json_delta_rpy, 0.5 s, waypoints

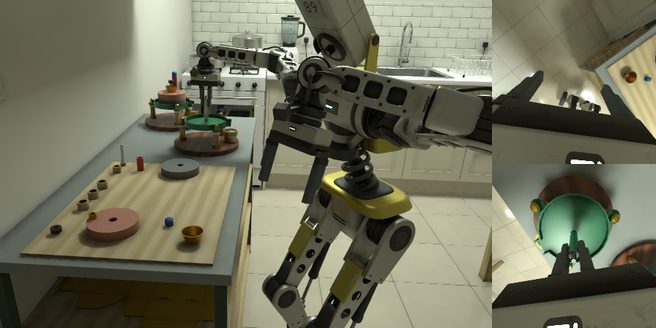R 197 -662 185, 0 0 -100, 79 -62 0, 17. L 395 280 253, 30 6 -95, 21 -98 0, 110. Base. Camera 776 881 575, -41 -83 -37, -90 44 2

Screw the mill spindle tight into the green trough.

{"right": {"position": {"x": 0.7, "y": -0.6, "z": -2.0}, "rotation": {"roll": 0.1, "pitch": 0.0, "yaw": -58.5}, "grip": 0.00}, "left": {"position": {"x": 0.3, "y": 0.0, "z": 0.2}}}
